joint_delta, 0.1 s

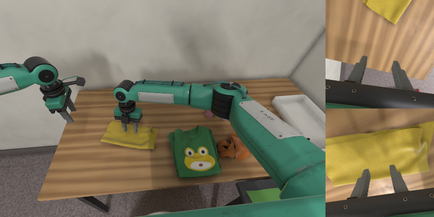R joints 72 2 -92 72 86 -84 85, 549 104 815, -21 5 -98, -26 -96 1, 40. L joints 98 57 -109 105 92 -78 -38, 565 325 937, -1 0 -100, -100 -9 1, 50. Torso joints 640. Base. Head -6 49. Camera 134 -5 1428, 65 -7 -75, -10 -100 0

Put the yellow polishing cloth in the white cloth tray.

R487491496479490512491500 B500500500
